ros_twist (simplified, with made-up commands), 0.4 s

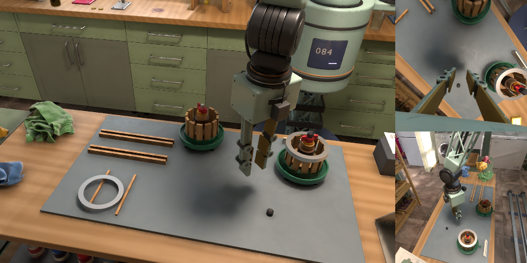R 757 -251 119, -1 -1 -100, -65 76 0, 37. Camera 1368 -293 687, -77 -12 -62, -17 99 1

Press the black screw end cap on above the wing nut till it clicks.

twist: {linear: {x: 0.135, y: 0.112, z: -0.104}, angular: {x: 0.00, y: 0.01, z: 0.29}}
gripper: {position: 0.037}
